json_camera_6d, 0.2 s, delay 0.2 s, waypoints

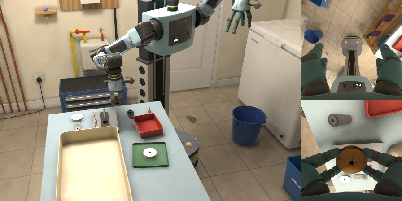R -166 11 1452, 1 86 51, 16 50 -85, 35, tips 19 -26 112, 19 25 112, -19 25 111, -19 -25 111. L 419 -349 1421, 1 86 51, -73 36 -59, 112, tips 19 66 131, 19 -66 131, -19 -66 131, -19 66 131. Base. Camera 859, 0 -86 -52
{"right": {"position": [-0.166, 0.011, 1.452], "rotation": [0.988, -0.086, 0.130, 0.155, 0.502, -0.851], "gripper": 0.035, "thumb": [0.019, -0.026, 0.112], "index": [0.019, 0.025, 0.112], "middle": [-0.019, 0.025, 0.111], "ring": [-0.019, -0.025, 0.111]}, "left": {"position": [0.419, -0.349, 1.421], "rotation": [0.689, 0.365, -0.627, -0.725, 0.360, -0.587], "gripper": 0.112, "thumb": [0.019, 0.066, 0.131], "index": [0.019, -0.066, 0.131], "middle": [-0.019, -0.066, 0.131], "ring": [-0.019, 0.066, 0.131]}, "base": [0.000, 0.000, 0.000]}

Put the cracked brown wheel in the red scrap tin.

{"right": {"position": [-0.155, 0.014, 1.447], "rotation": [0.987, -0.085, 0.139, 0.163, 0.504, -0.848], "gripper": 0.021, "thumb": [0.019, -0.019, 0.109], "index": [0.019, 0.013, 0.106], "middle": [-0.019, 0.012, 0.105], "ring": [-0.019, -0.013, 0.105]}, "left": {"position": [0.433, -0.340, 1.418], "rotation": [0.690, 0.374, -0.620, -0.724, 0.356, -0.590], "gripper": 0.112, "thumb": [0.019, 0.066, 0.131], "index": [0.019, -0.066, 0.131], "middle": [-0.019, -0.066, 0.131], "ring": [-0.019, 0.066, 0.131]}, "base": [0.057, 0.013, 0.162]}
